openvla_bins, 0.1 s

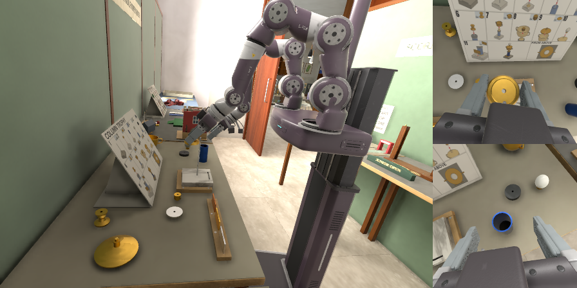R -25 -53 1132, -73 61 31, 13 -32 94, 94. L -97 -25 807, -71 65 27, 6 -33 94, 56. Base. Camera 484, 11 -94 -33

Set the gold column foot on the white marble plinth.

128 128 128 128 128 128 255 132 119 136 127 140 134 124 128 128 128
